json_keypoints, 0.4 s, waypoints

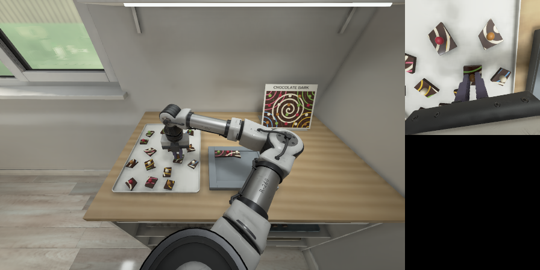R 667 43 40, 0 1 -100, -8 -100 -1, 13. Base. Head -8 42. Camera 253 -12 534, 74 -10 -67, -14 -99 0
{"arm": {"points": [667.4, 42.2, 160.5, 668.3, 59.3, 40.6, 665.7, 26.4, 40.4]}, "base": [0.0, 0.0, 0.000], "head": [-0.142, 0.733]}

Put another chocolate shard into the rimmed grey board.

{"arm": {"points": [663.5, -11.9, 204.5, 668.2, 2.0, 84.5, 658.6, -24.5, 84.4]}, "base": [-0.2, 0.0, 0.000]}
